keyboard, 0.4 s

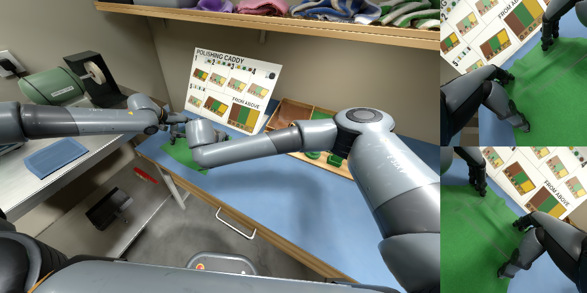R -28 463 394, 1 100 2, 39 -2 92, 96, tips 17 -12 121, 29 106 123, 6 107 124, -18 107 121. L -169 463 479, 2 100 1, -63 2 -78, 96, tips 17 12 122, 29 -106 123, 6 -109 124, -18 -107 121. Base. Head 5 49. Camera 1298, 0 75 66, 100 0 0

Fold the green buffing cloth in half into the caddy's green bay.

R> a1 r4 x1 thumb 1 3 1 L> r4 x1 thumb 0 -1 0 middle 0 1 0
